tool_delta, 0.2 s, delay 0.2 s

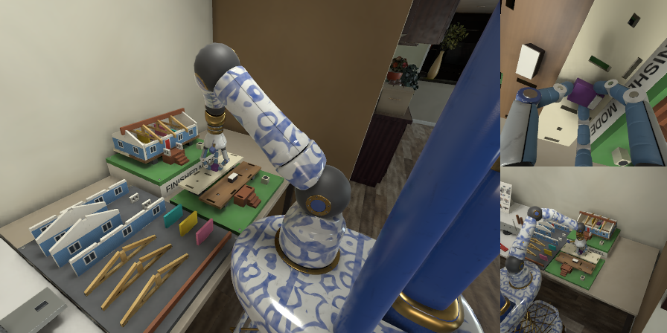R -113 477 792, -2 100 0, -88 -2 48, 33, tips 0 -24 146, 21 12 146, -21 12 146. Base. Camera 558, 3 51 86, 100 -7 0

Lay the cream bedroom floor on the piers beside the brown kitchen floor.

R500501507499499500485t500511495i482491492m516492492 B500500500
